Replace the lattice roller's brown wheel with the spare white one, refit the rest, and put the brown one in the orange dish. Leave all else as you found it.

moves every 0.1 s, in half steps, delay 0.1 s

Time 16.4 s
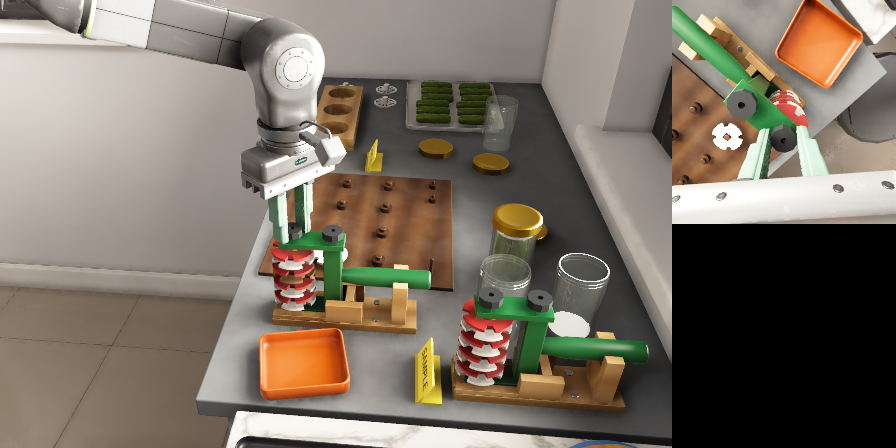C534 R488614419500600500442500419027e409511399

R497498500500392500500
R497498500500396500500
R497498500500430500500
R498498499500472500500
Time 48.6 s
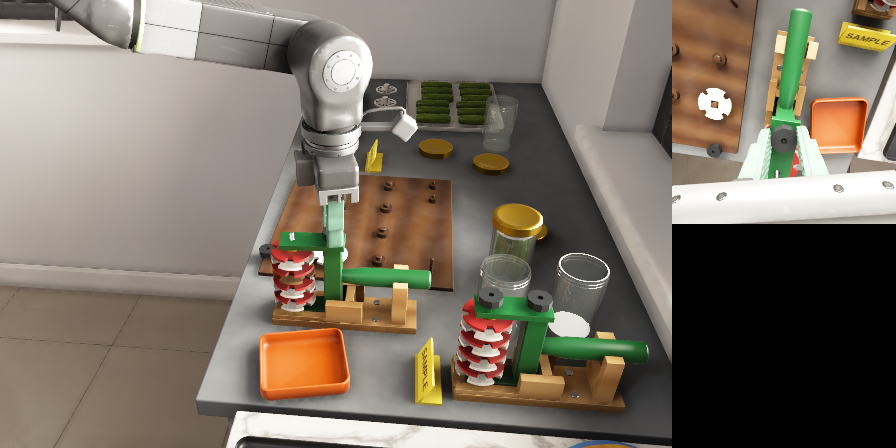C534 R501614418500600500516500401027e418518400

R498498499500500500510
R498498499500500500507
hold
hold
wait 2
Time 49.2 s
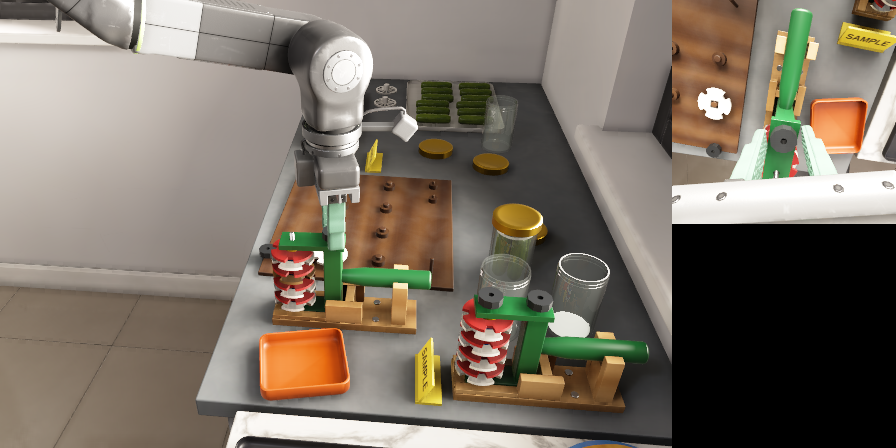C534 R502614418500600500517500401034e418518400

R497496500500508500500
R497496500500544500500
R497498500500584500500
R497498500500604500500
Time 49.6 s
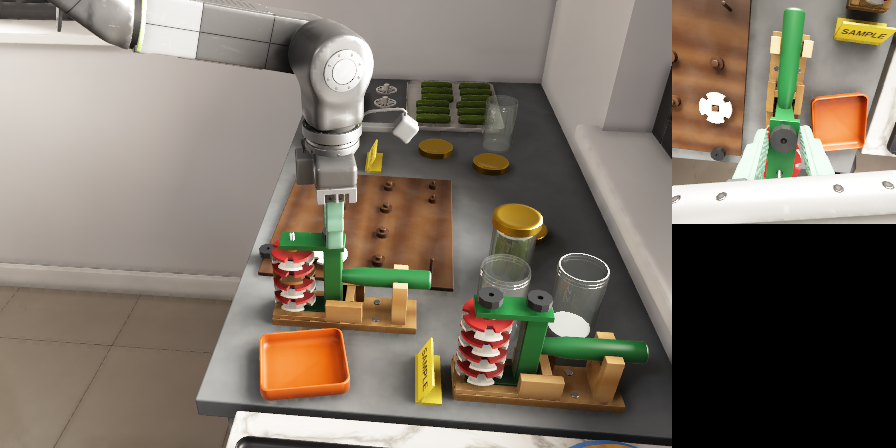C534 R502614418500600500494500400034e418518400

R497498500498608499500
R497498498498608499500
R496498499500606500500
R498498499500606500500
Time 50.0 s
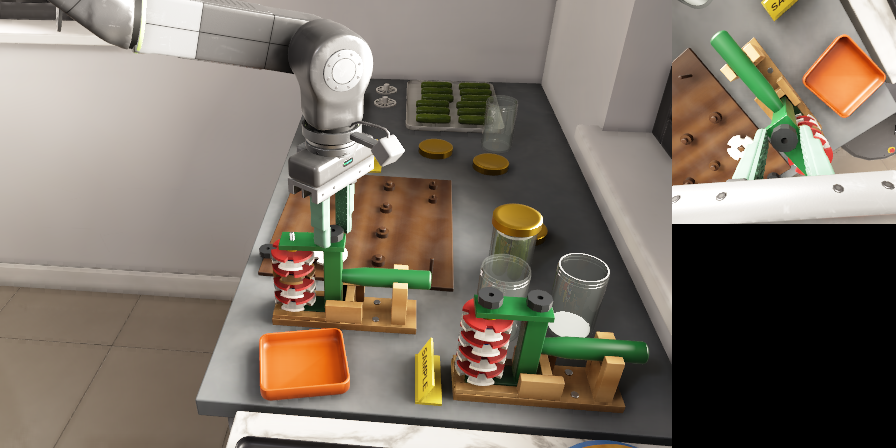C534 R501614418500600500423500436034e418518400

R498498499500606500500
R497498500500608500500
R497498500500608500500
R497498500500606500500
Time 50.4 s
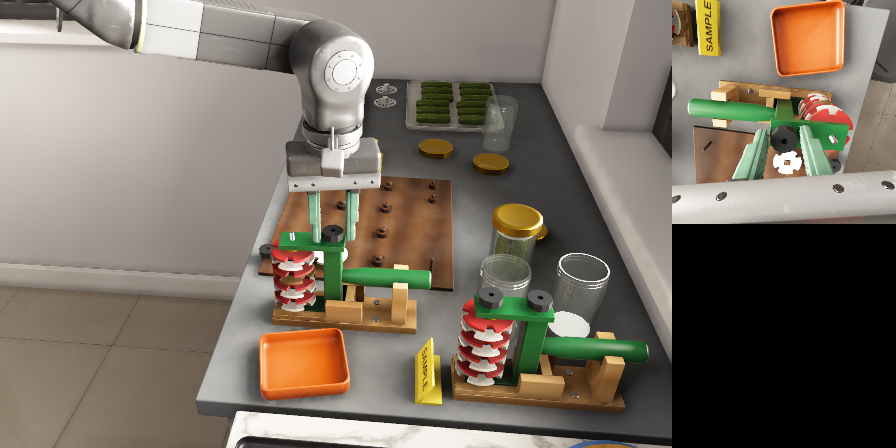C534 R502614418500600500401500511034e418518400

R497498500498606499500
R497498500498608499500
R497498500500608500500
R497498498500606500500
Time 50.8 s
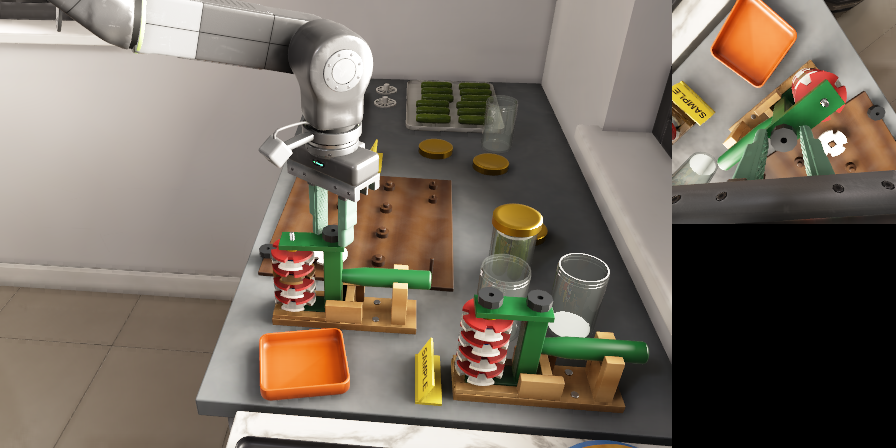C534 R502614418500600500439500579034e418518400

R497498498500606500500
R497498500500608500500
R497498500500608500500
R497498500500606500500
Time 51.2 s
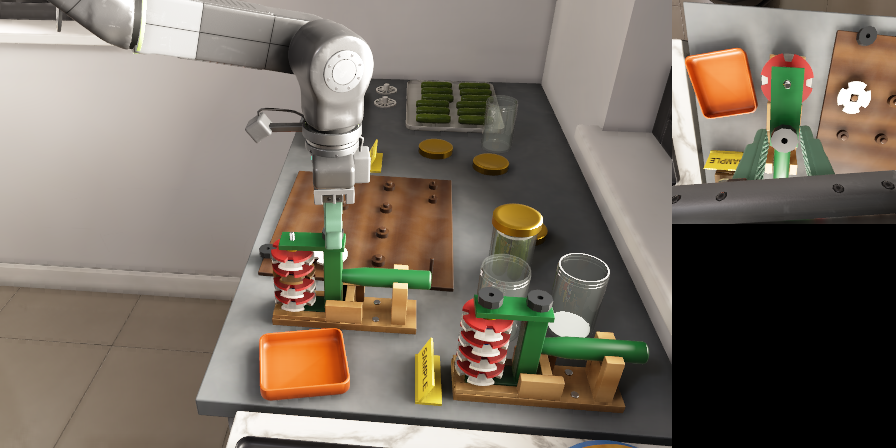C534 R501614418500600500515500599034e418518400

R497498500500606500500
R498498499498608499500
R498498499498608499500
R497498500500606500500
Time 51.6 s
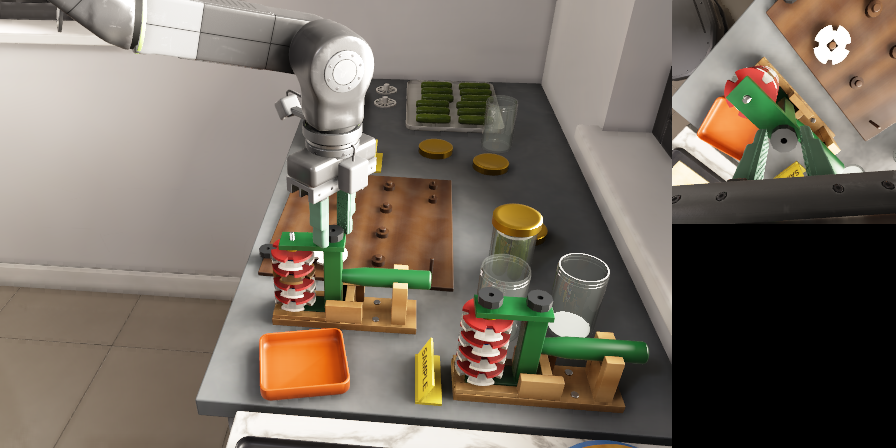C534 R502614418500600500582500557034e418518400

R497498500501606498500
R498498499498608499500
R496498499500608500500
R497498500500606500500
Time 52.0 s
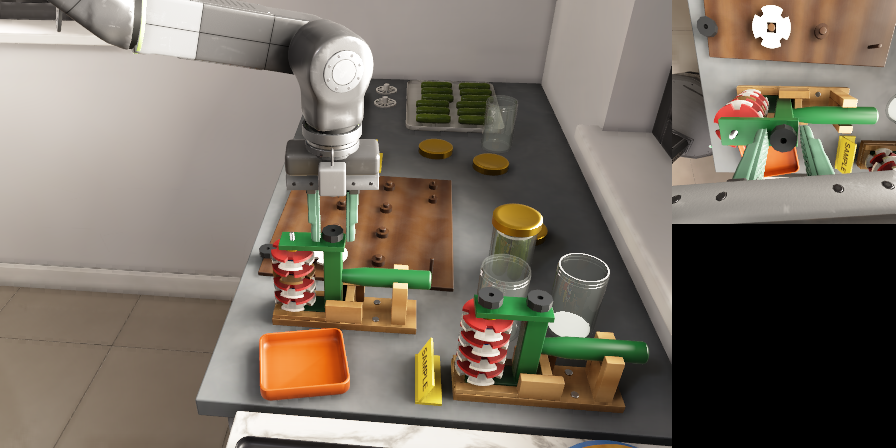C534 R502614418500600500598500480034e418518400

R498496499498598499500
R497498500498562499500
hold
R497498500501504498500
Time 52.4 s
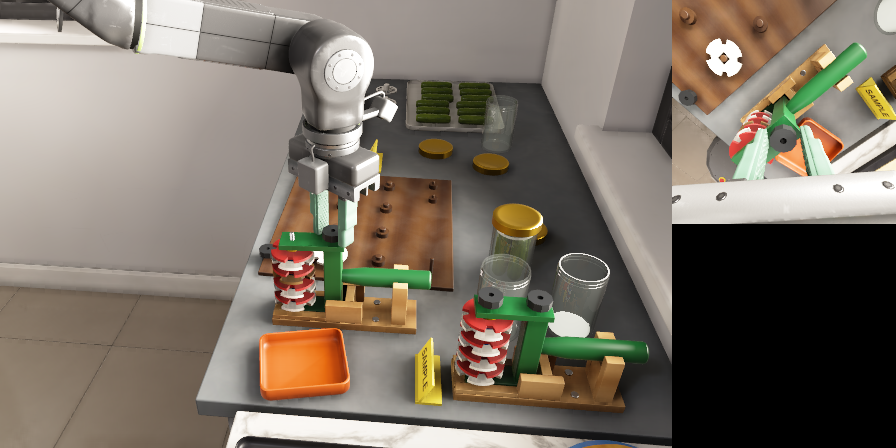C534 R501614418500600500571500430034e418518400

R498498499500500500488
R497498498500500500500
hold
hold
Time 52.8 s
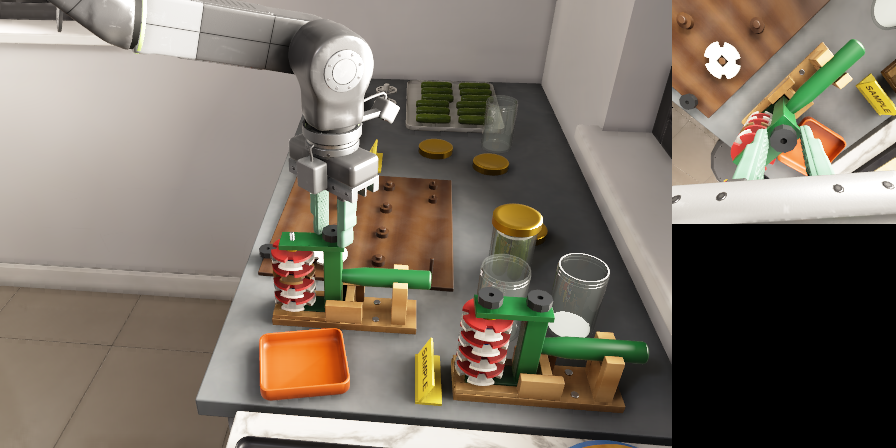C534 R502614418500600500571500430027e418518400

hold
hold
R497496500500492500500
R497496500500454500490
R497496500500414500500
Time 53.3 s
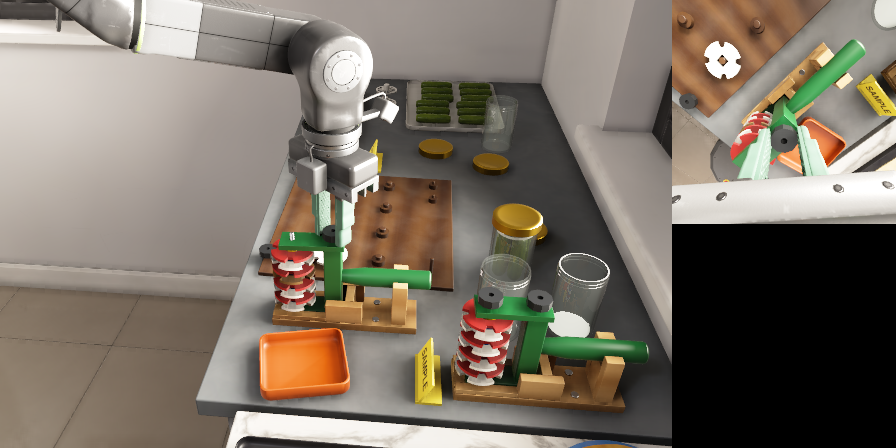C534 R502614418500600500576500435027e418518400

R497496500500396500500
R497496500502394501500
R498496499502394501500
R497498498502394501500
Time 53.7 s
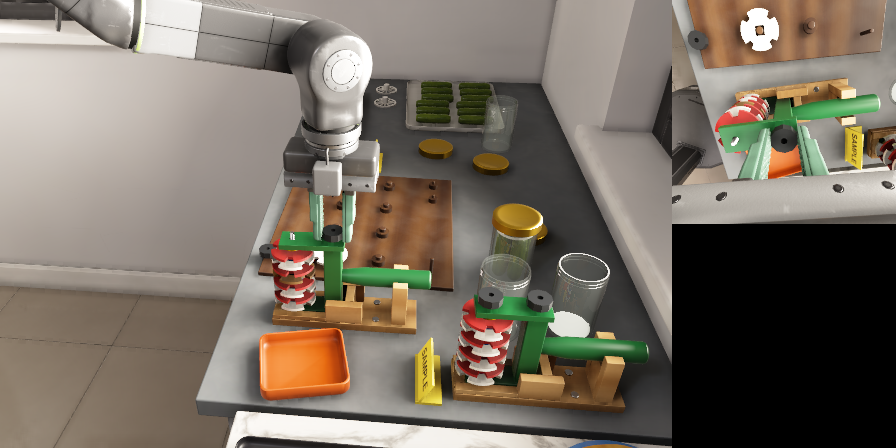C534 R502614418500600500600500505027e418518400

R497498500500392500500
R497498500500392500500
R497498500500394503500
R496496499500394503500
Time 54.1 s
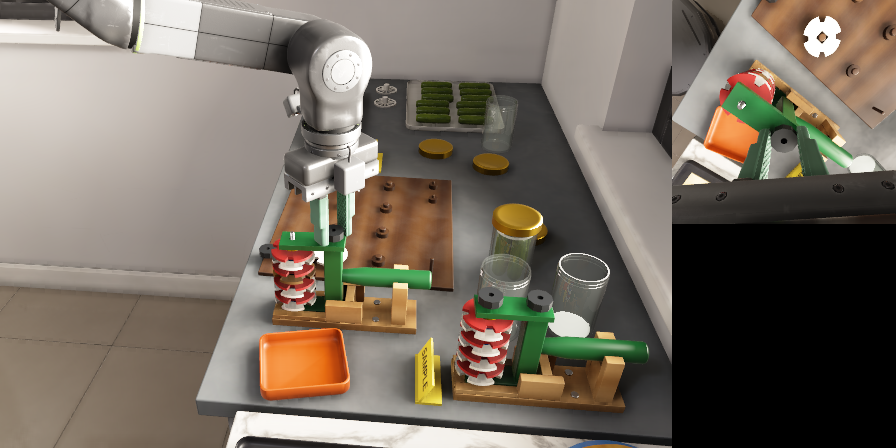C534 R502614418501600500565500576027e418518400

R496496499500392500500
R496496499500392500500
R498498499500392500500
R498498499500392500500
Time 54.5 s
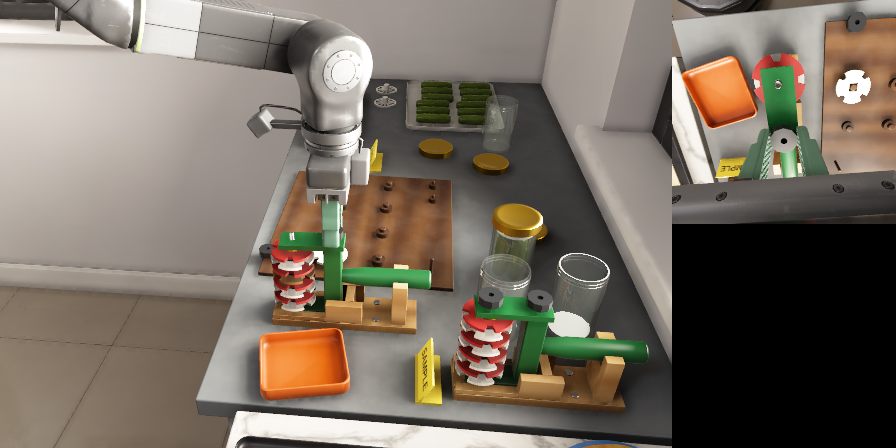C534 R501614418500600500490500600027e418518400

R498496499500394500500
R497496500500394500500
R497496500500392500500
R497496500500392500500
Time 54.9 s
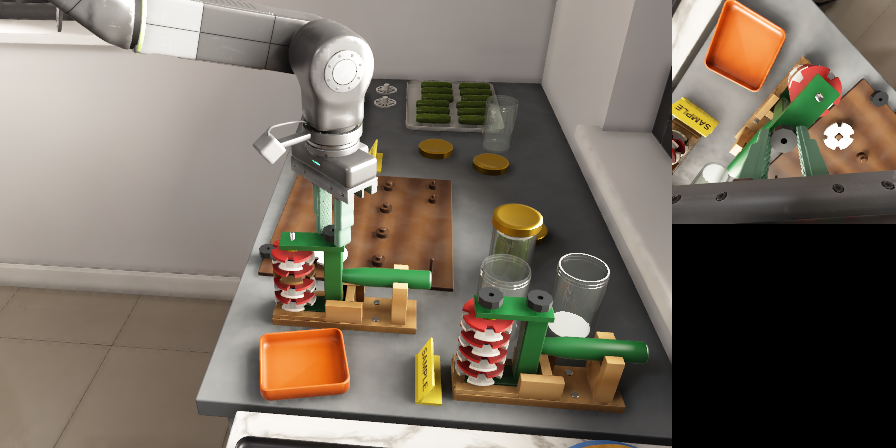C534 R502614418500600500421500562027e418518400

R497496500500394500500
R496498499500394500500
R496498499500392500500
R497496500502392501500
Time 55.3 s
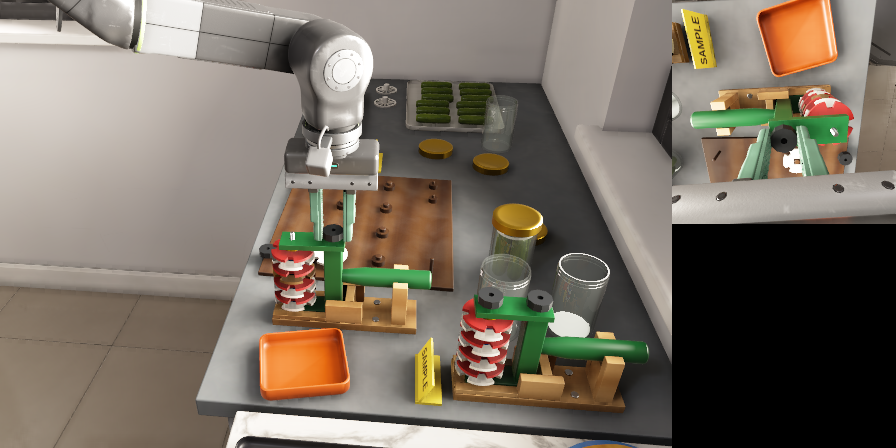C534 R501614418500600500401500486027e418518400

R498496499502394501500
R497498498500394500500
R497498500500392500500
R497498500499392502500
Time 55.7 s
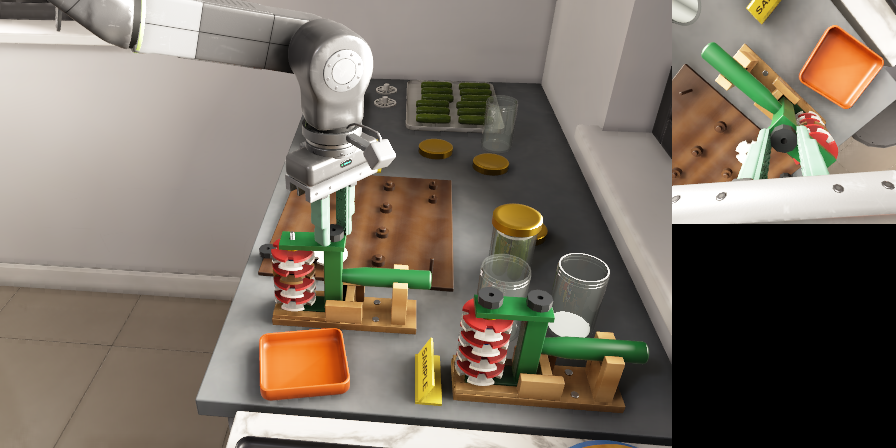C534 R502614418501600500442500419027e418518400

R497498500499392502500
R497496498500400500500
R497496498502438501500
R497498498500478500500
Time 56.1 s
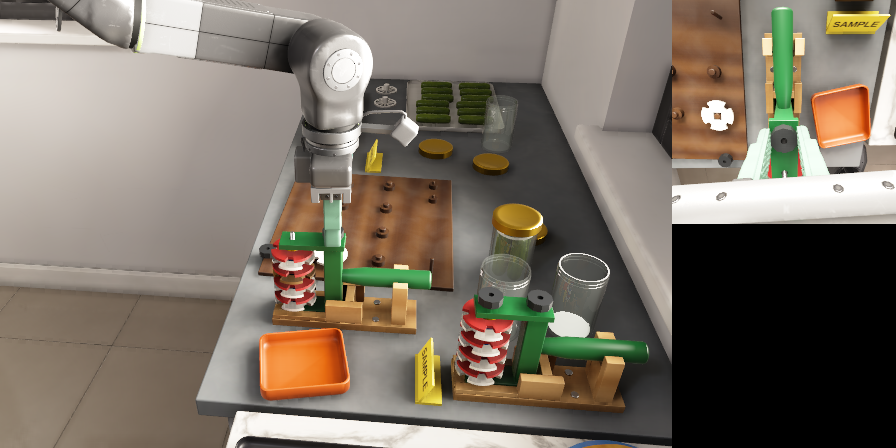C534 R502614418500600500512500401027e418518400

R497498500
hold
hold
hold
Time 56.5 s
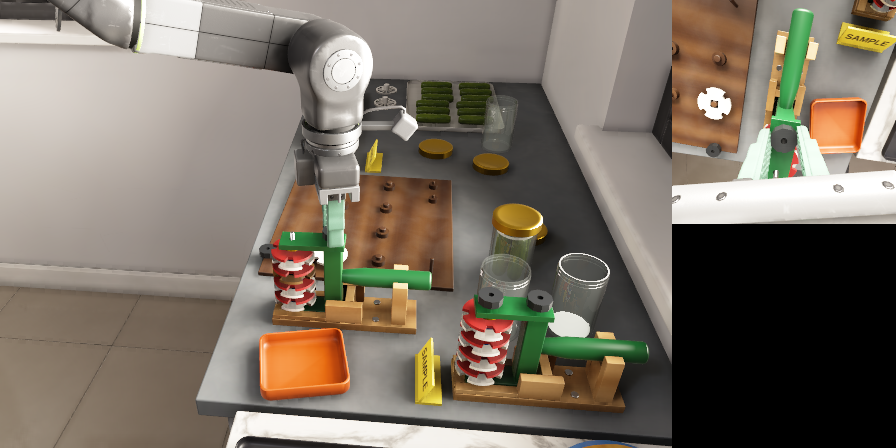C534 R502614418500600500517500401027e418518400

R497498500500500500510
R497498500500500500507
hold
hold
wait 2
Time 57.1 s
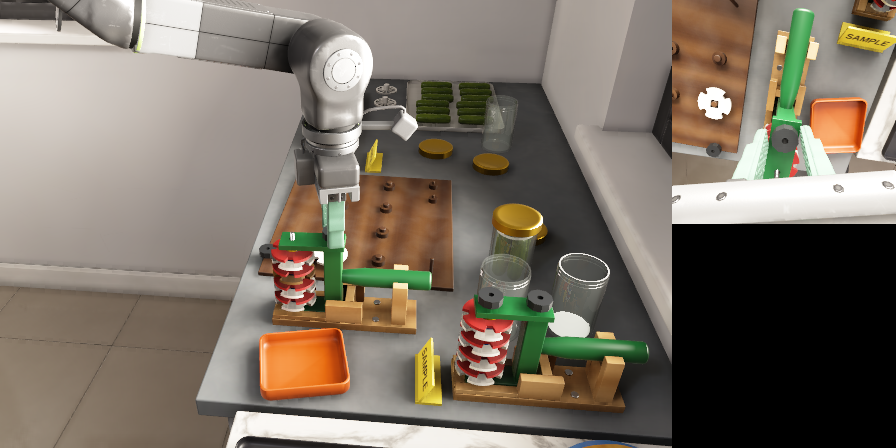C534 R502614418500600500517500401034e418518400

R497496498500526500500
R497496498500570500500
R497498500500600500500
R497498500500610500500
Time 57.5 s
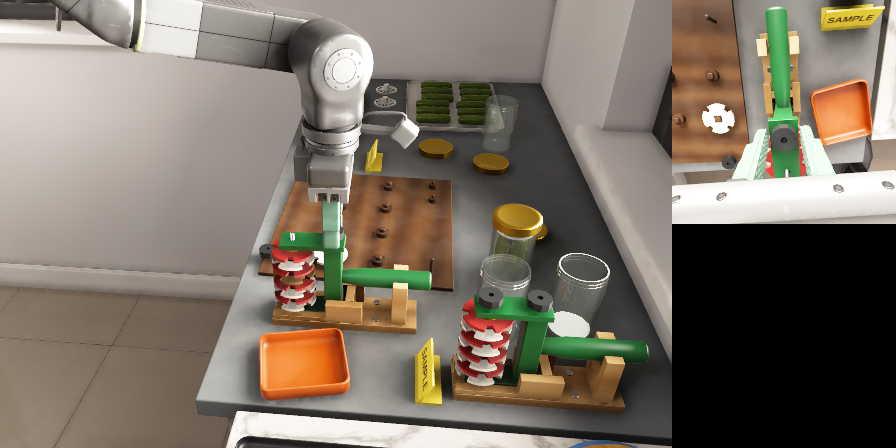C534 R501613418500600500472500404034e418518400

R497498500500610500500
R498498499498610499500
R498498499498612499500
R497498500500612500500
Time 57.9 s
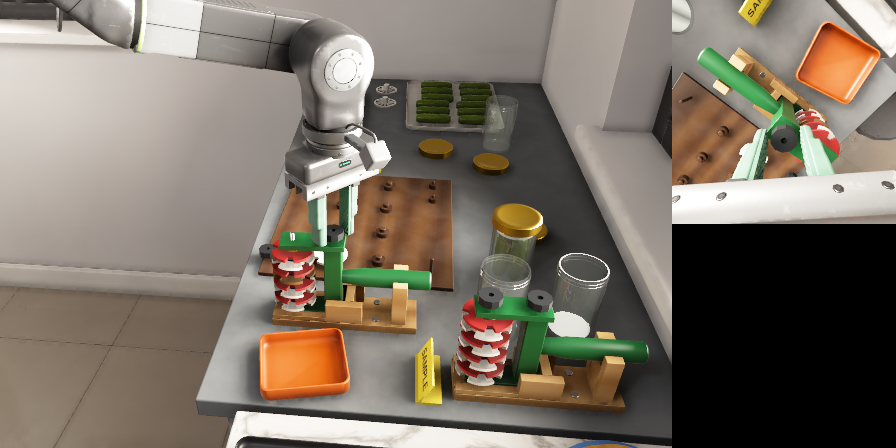C534 R502613418500600500410500456034e418518400

R497498500500610500500
R497498500498610499500
R497498500498612499500
R496498499500612500500
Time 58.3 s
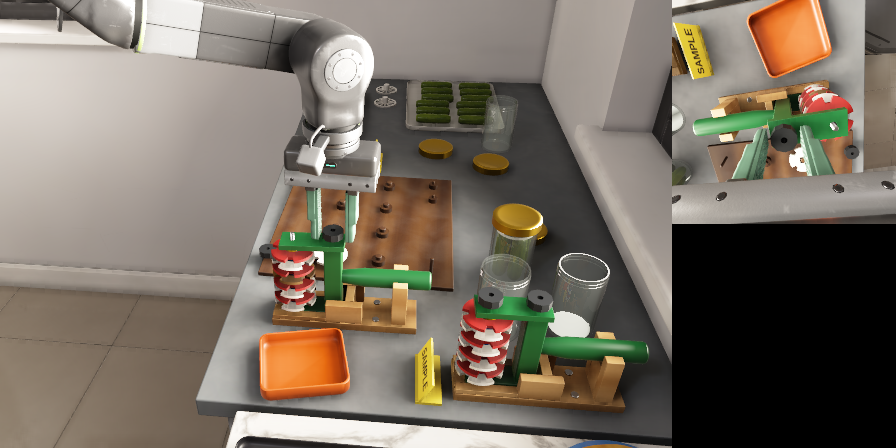C534 R502613418500600500407500538034e418518400

R497498498500610500500
R498498499500610500500
R497498500500612500500
R497498500500612500500
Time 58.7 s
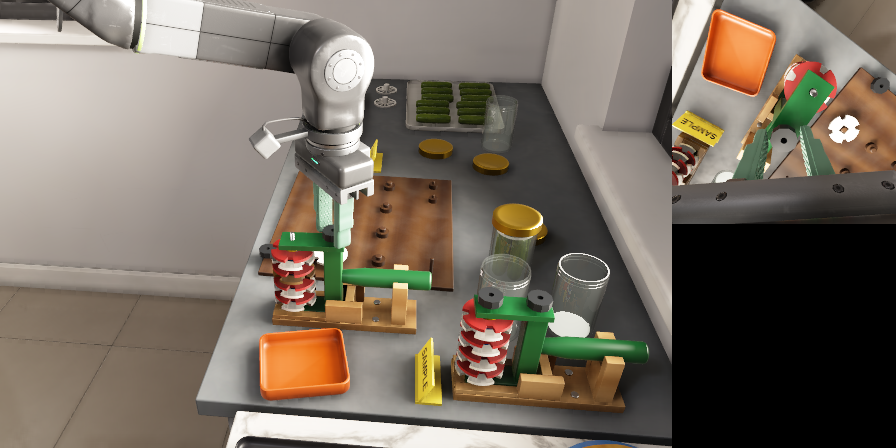C534 R502614418500600500466500594034e418518400

R497498500498610499500
R497498500498610499500
R497498500500612500500
R498498499500612500500
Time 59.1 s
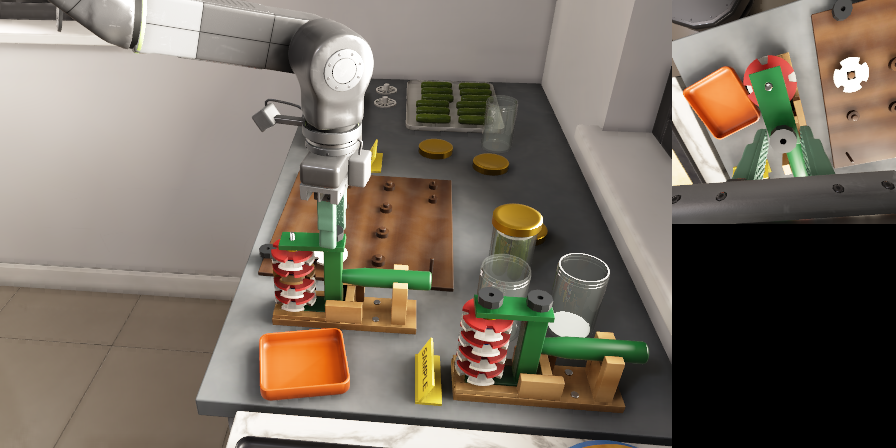C534 R501614418500600500547500588034e418518400

R498498499500610500500
R497498500498610499500
R496498499498612499500
R496498499501612498500
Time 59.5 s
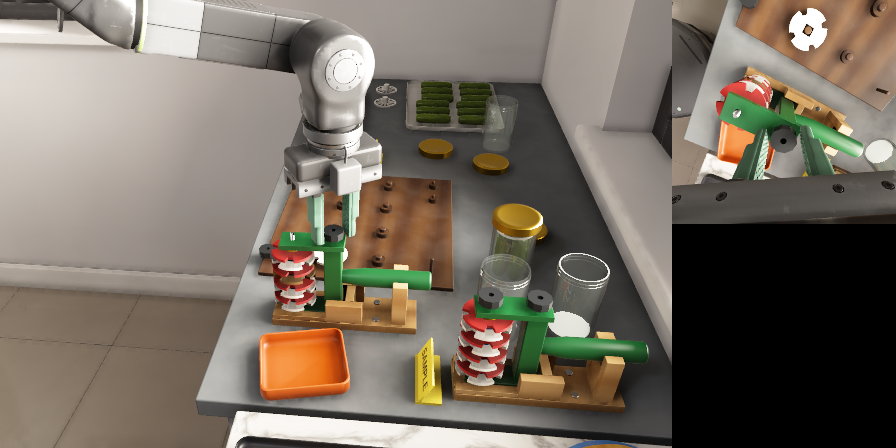C534 R501614418500600500597500524034e418518400

R498496499501586498500
R498496499500540500500
R497498500500510500500
hold
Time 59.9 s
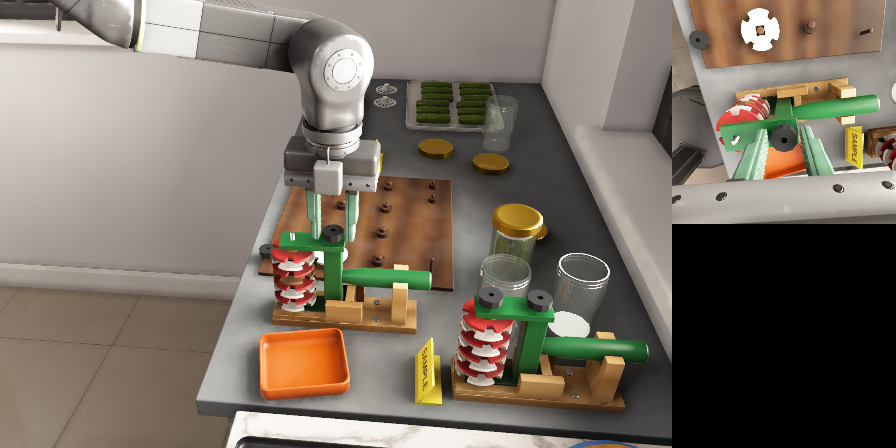C534 R502613418500600500599500485034e418518400

R497498500500500500487
hold
hold
hold
hold
